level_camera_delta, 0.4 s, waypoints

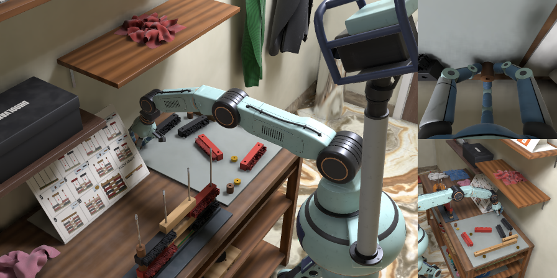R -287 1256 1590, -32 93 20, -87 -20 -45, 24, tips 0 -20 147, 18 11 147, -17 10 147. Base. Camera 1289, 0 61 79, 100 1 0

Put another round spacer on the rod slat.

R500500501500501499483t500504498i496497498m505497498 B500500500
